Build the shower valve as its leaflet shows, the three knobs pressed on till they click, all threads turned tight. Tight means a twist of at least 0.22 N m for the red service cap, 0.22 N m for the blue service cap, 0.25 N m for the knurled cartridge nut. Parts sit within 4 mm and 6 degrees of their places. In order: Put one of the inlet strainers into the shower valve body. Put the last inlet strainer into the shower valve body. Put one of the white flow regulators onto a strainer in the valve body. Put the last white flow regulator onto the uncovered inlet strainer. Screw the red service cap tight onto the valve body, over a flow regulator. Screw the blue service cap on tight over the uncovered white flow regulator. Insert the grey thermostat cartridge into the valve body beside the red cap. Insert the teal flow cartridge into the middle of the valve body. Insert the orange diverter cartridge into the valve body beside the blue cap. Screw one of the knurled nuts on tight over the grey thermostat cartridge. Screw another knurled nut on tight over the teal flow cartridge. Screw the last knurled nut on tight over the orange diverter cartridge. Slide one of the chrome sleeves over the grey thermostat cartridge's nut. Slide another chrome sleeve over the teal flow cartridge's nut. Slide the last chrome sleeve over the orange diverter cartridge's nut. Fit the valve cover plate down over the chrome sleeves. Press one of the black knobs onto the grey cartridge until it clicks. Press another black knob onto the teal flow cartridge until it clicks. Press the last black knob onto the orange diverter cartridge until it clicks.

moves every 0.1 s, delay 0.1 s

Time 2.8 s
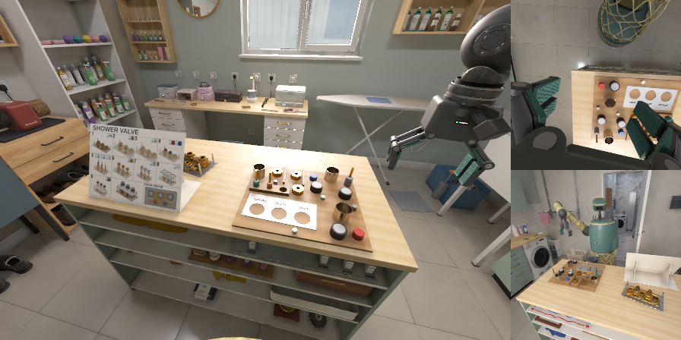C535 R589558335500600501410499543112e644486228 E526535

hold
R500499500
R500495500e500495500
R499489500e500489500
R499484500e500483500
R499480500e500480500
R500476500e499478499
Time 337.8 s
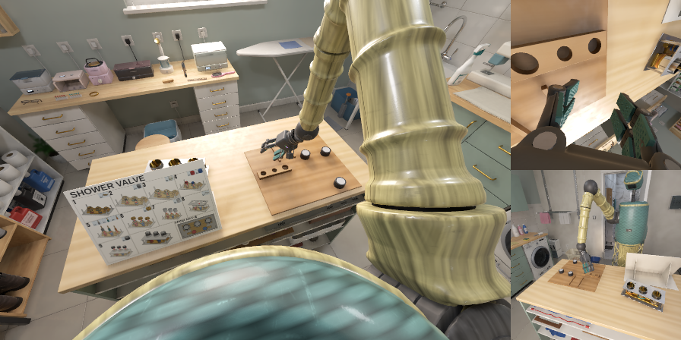C550 R518662414446581523418443504066e544502361 E484550

R562502522493493474500
R560502522492493475500
R554503520492493478500
R547505517493494480500e461534507
R540506514494495484500e472533508
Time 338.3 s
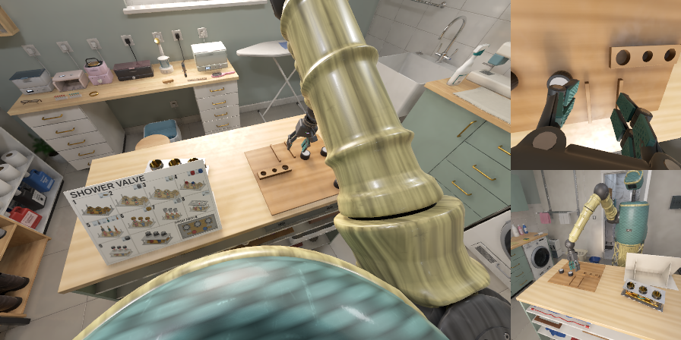C550 R550664426482598507402482497066e519510360 E484550

R532507511495496487500e479531508
R521508507497497491500
R511509504498498494500
R505506501
hold
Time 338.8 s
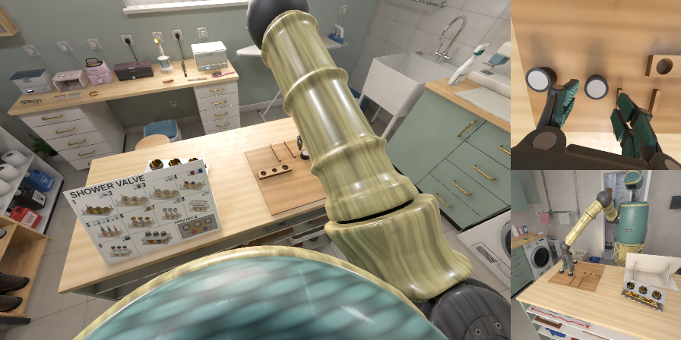C550 R563667430499600500400499492066e510523364 E484550

hold
hold
hold
hold
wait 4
R499513496
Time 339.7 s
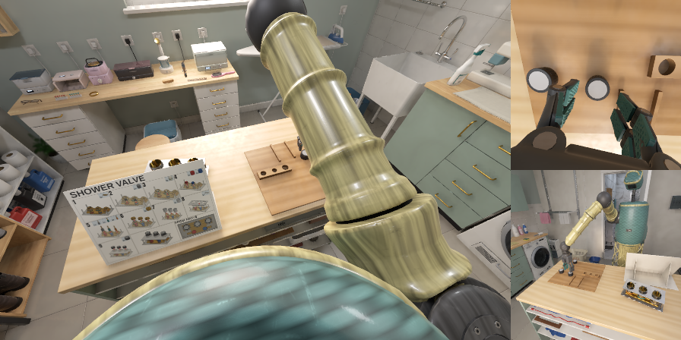C550 R563668430499600500400499492066e510524364 E484550

R499526492
R500529494e505515508
R500523498e506512507
R500513499e503508504
Re500503501
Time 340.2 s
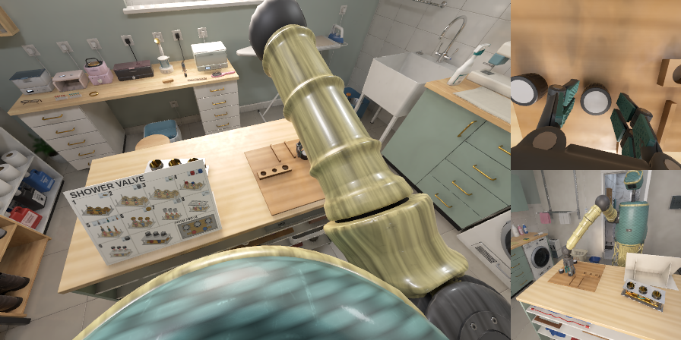C550 R563679428499600500400499492066e511531367 E484550

hold
R499499499500500499474
hold
hold
R500500500
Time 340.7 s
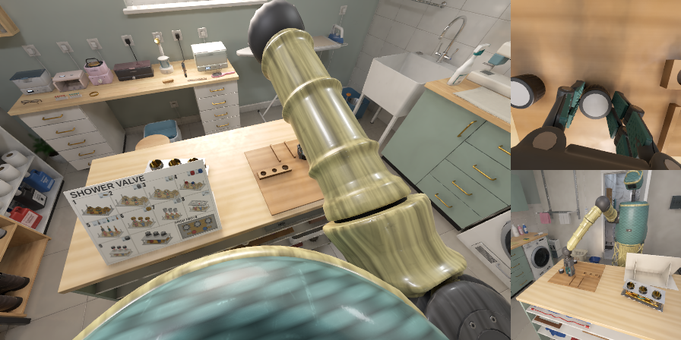C550 R563680428500600500400500492048e510532367 E484550

R500500500
hold
R500500500500500500490
hold
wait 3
R499491500
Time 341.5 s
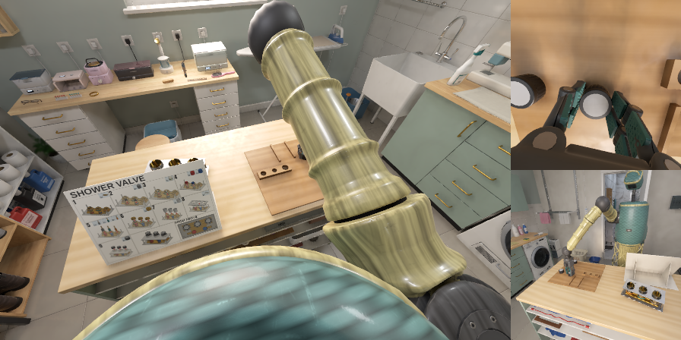C550 R563680428500600500400500492047e510532367 E484550

R499480500e500484494
R498466499e497476489
R497457499
R493455498
R491457499
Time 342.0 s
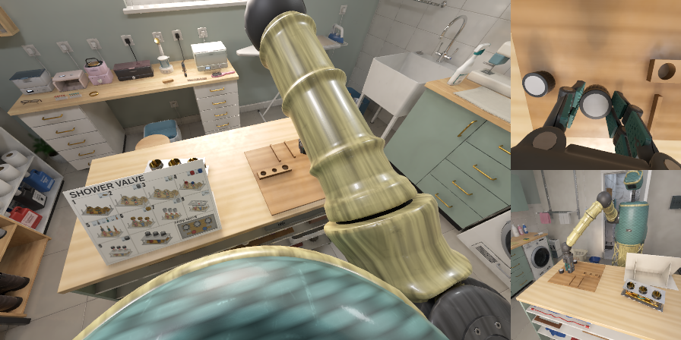C550 R562667428500600500400500492047e508522363 E484550

R491464499e491478485
R493471500500500501500e495481488
R496480499e495489492
R497486500e496493494
R497493500e498497497
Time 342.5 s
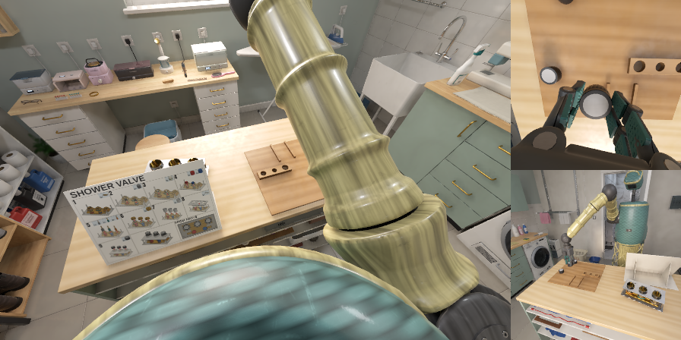C550 R559649428500600500400500492047e503512356 E484550

Re499499499
hold
hold
R491497500504501501500
R480495501508502502500
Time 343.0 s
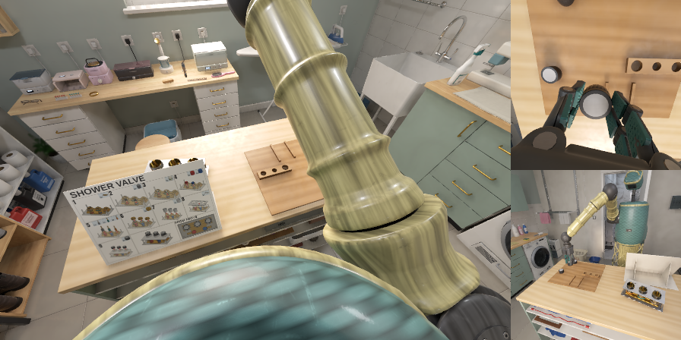C550 R558648428500600500400500492047e502512355 E484550

R469491501513502504500e500474483
R460489502517503506500e508465480
R457488503519504507500e517460479
R458489502518504507500e529461483
R463491502515503506500e536466488
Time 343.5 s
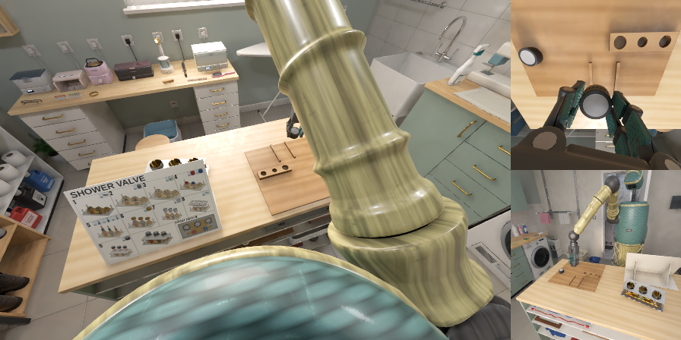C550 R541644429492597525400493496047e504498346 E484550

R469492501512502505500e533476492
R472493500510502505500e505489491
R467492500510502505500e468501486
R457492499510502505500e457505483
R447494495507503503500e472499484
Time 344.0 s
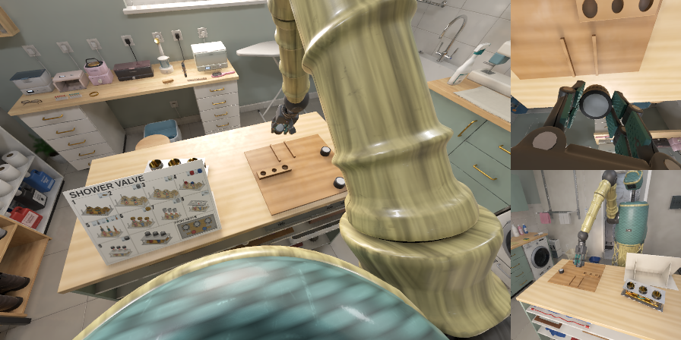C550 R523639429484587546401483498047e508488339 E484550

R443497490501503501500e477496482
R440500488496502501500e489493487
R434503486493501500500
R432503485491502499500
R433503484490502499500
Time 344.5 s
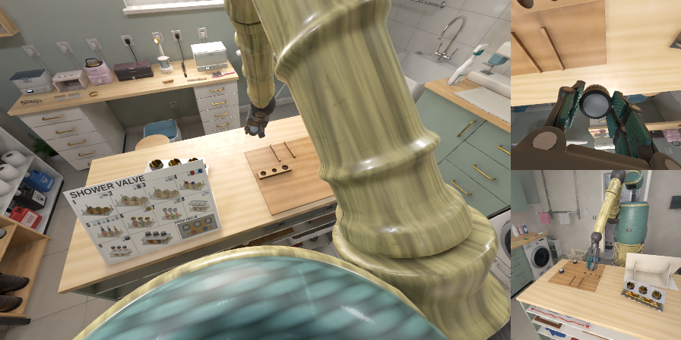C550 R492639424485587548402481503047e501486333 E484550

R435501485490501499500e556508533
R434501485491501499500e535518530
R432502485491502499500e513523526
R431503484491502499500e496526521
R432503484491502499500e485528517
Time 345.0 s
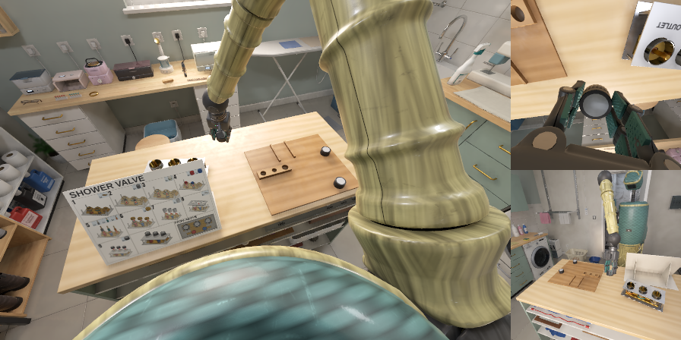C550 R456639414490594533401487509047e519490346 E484550

R433503484491501499500e478530514
R433502484491501498500e472531512
R432502484491502498500e467532509
R432502484491502498500e463535506
R433503484492502499500e461537503
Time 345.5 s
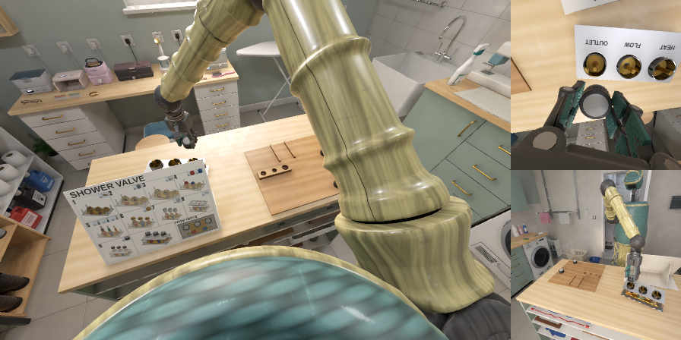C550 R420640405496599517401493515047e506507353 E484550

R438503485493502499500e462536500
R444503486493502499500
R454506488494501499500
R464511491496501499500
R478514495498501500500
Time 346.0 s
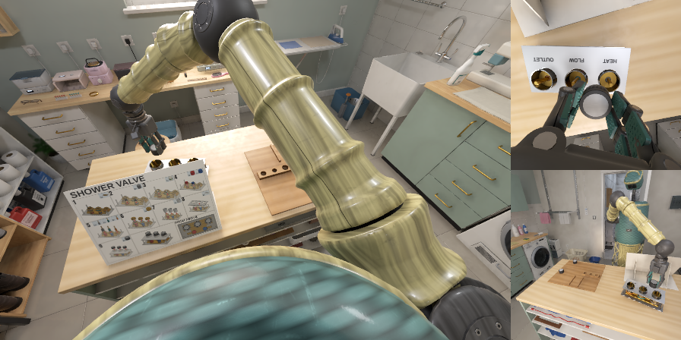C550 R389642397500600502402499518047e486526353 E484550

R490514497
R497509500
R500503500500500500500
hold
hold
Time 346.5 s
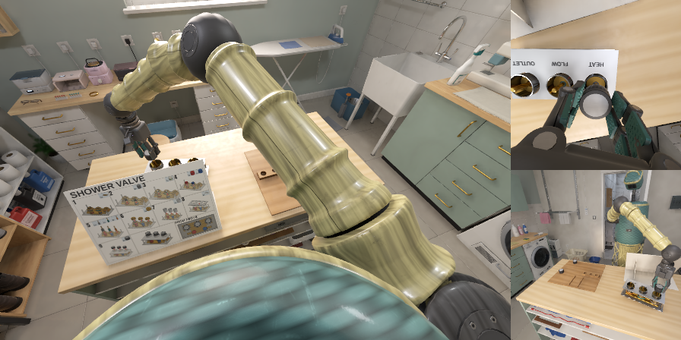C550 R383648396500600500402500519047e480533352 E484550

R500500500
hold
hold
R500504498
R500509496
R500511497e501507503
